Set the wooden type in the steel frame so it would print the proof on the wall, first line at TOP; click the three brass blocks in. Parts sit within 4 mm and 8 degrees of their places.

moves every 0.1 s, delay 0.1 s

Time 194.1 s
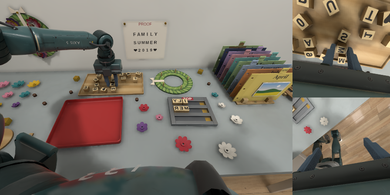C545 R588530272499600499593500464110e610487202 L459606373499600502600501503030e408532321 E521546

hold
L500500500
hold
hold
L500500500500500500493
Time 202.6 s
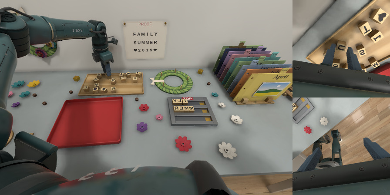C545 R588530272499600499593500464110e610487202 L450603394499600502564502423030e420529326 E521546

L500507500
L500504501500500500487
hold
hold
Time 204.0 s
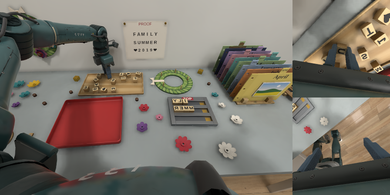C546 R588530272499600499593500464110e610487202 L450605394499600501564502423023e420530326 E521546

L502479499500502500500
L505476497500506500500
L516482491500517500500
L528493484500530500500
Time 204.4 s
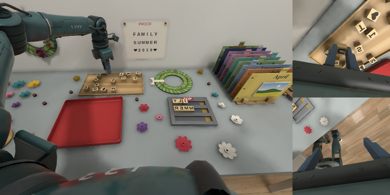C545 R588530272499600499593500464110e610487202 L453596392499600502554502416023e419526325 E521546

L539499478499541500500e505492500
L546500475499547500500
L549499473499550500500
L548500473499551500500
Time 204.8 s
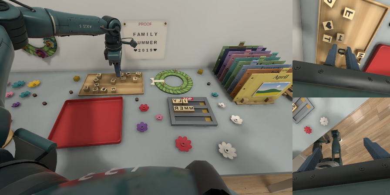C545 R588531272499600499593500464110e610487202 L472596381499600501487501401023e422523326 E521546

L547500473500551500500
L548500473500551499500
L548500473499551499500
L548500473499551500500e529498506
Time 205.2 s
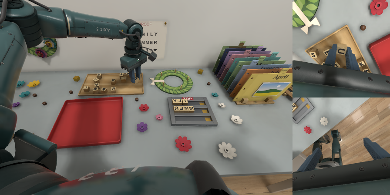C545 R588531272499600499593500464110e610487202 L494596368500600501420501440023e431523329 E521546

L548500473500551500500
L548499474500551500500
L547500474500550500500
L548500474500550500500
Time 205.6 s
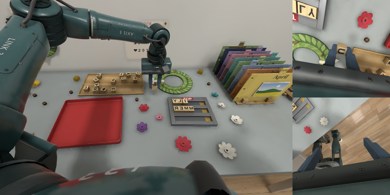C545 R588531272499600499593500464110e610487202 L515596356500600501401500514023e446524331 E521546

L548500473499551500500
L548500473499551499500
L548500474500551499500
L547500474500551500500
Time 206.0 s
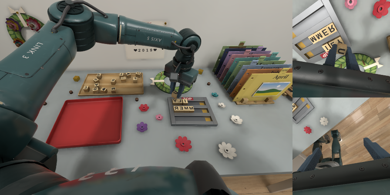C545 R588531272500600499593500464110e610487202 L537596344500600501440500580023e463527330 E521546

L544503475500547500500e541504489
L539505478500541499500e535506489
L526503486500528499500
L513502493500515500500
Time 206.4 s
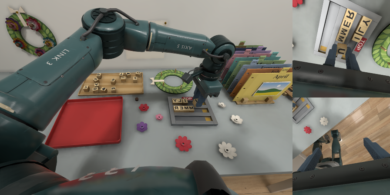C545 R588530272499600499593500464110e610487202 L553597334501600501496499600023e478530325 E521546

L505501498500506500500
hold
hold
L499509500500500499500
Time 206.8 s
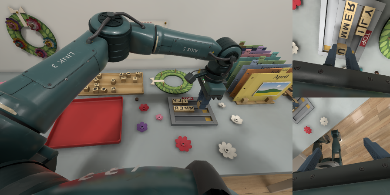C545 R588530272499600499593500464110e610487202 L554597334501600501501499600023e480530325 E521546

L498517499500500498500
L495516499
L494511500
L494509500
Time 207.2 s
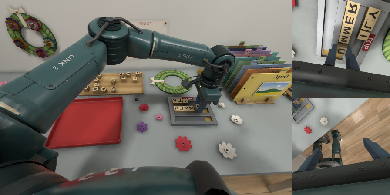C545 R588530272499600499593500464110e610487202 L553603334503600501501499600023e478533326 E521546

L495508500
L497505499
hold
L499501499
hold
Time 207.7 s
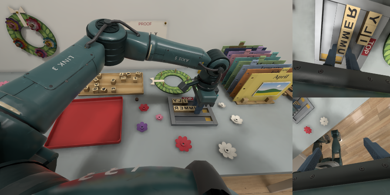C545 R588530272499600499593500464110e610487202 L552605334503600501501499600023e476534327 E521546

L499501499500500501510
L499501499500500501507
hold
hold
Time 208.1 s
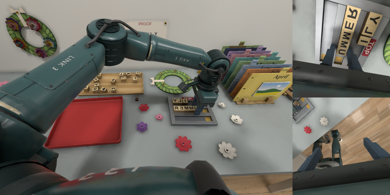C545 R588530272499600499593500464110e610487202 L551606333502600501501499600030e477534327 E521546

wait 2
L500492501
L499484502500499500500
L496480502500496500500
L490481505500491500500
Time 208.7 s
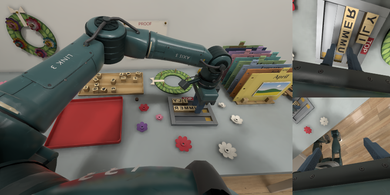C545 R588530272499600499593500464110e610487202 L551601334502600501500499600030e475531327 E521546

L477488512500479500500
L463496519499466500500
L454500524499457500500
L449500526500454500500
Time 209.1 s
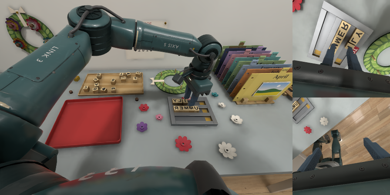C545 R588530272499600499593500464110e610487202 L539597340502600501461500592030e461527330 E521546

L448500526500453500500e456490503
L448500526499452500500
L449500526499452501500
L449501526500452501500
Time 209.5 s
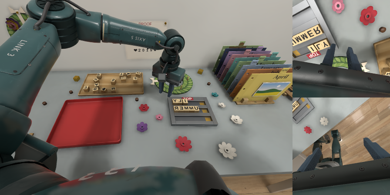C545 R588530272499600499593500464110e610487202 L515597353502600501410501543030e442524331 E521546

L449500526500452501500
L448500527500451500500
L448500527500452500500
L448500526500452501500
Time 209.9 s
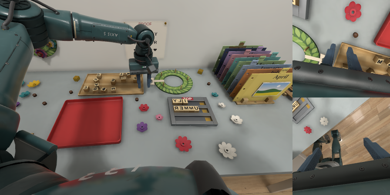C545 R588530272499600499593500464110e610487202 L492597365501600501405502470030e426524328 E521546

L448500526500452501500e476498491
L449501527500453501500
L453503525500456500500
L458506521500461500500
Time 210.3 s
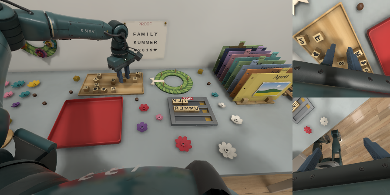C545 R588530272499600499593500464110e610487202 L470597377500600501449501414030e416525324 E521546

L472506514500474501500
L486503507500487501500
L495501503500495500500
hold
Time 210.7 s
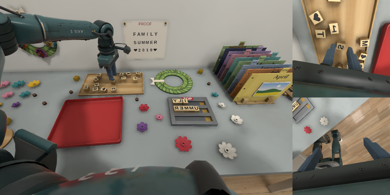C545 R588530272499600499593500464110e610487202 L459599382500600501481501402030e414526323 E521546

hold
hold
L501508500501500500500
L501514500
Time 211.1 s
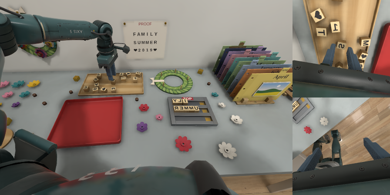C545 R588530272499600499593500464110e610487202 L459600382500600502481502402030e414527323 E521546

L500515500
L500511500
L500507500
L500504500500500500487
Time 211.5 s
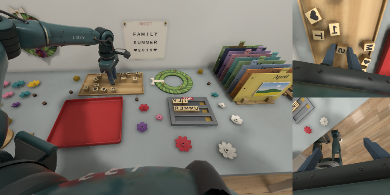C545 R588530272499600499593500464110e610487202 L459606382500600502481502402030e414529324 E521546

L500502500
hold
hold
hold
L500500500500500500493
L500500500500500500504
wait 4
L500494500
